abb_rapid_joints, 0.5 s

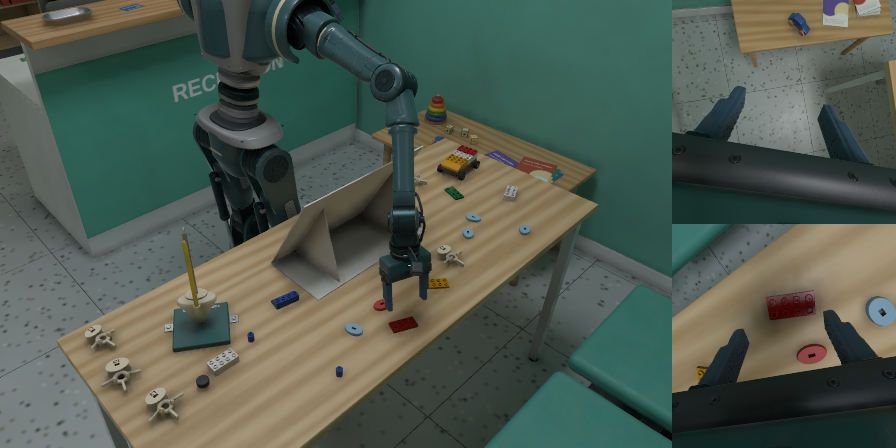R joints 3 83 -125 56 63 31 -30, -95 -729 71, -6 -17 -98, -94 33 0, 81. L joints 61 44 -47 87 -118 78 9, 618 260 369, 49 -20 -85, -37 -93 1, 78. Torso joints 500. Base. Camera -883 -1321 1006, 55 58 -59, 73 -69 0
T_ROB_R: MoveAbsJ [3.3,82.6,-125.4,55.7,63.3,30.7,-30.2], vmax, fine, tool0;
T_ROB_R: g_MoveTo 80.9;
T_ROB_L: MoveAbsJ [61.1,43.8,-47.0,86.6,-117.8,77.6,9.1], vmax, fine, tool0;
T_ROB_L: g_MoveTo 78.4;
Set_torso [499.5];
Set_base [0.0,0.0,0.0];

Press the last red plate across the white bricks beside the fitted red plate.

T_ROB_R: MoveAbsJ [-3.6,78.2,-121.2,49.5,62.9,32.3,-23.0], vmax, fine, tool0;
T_ROB_L: MoveAbsJ [61.0,43.8,-47.0,86.6,-117.9,77.5,9.2], vmax, fine, tool0;
Set_base [0.1,0.0,0.0];
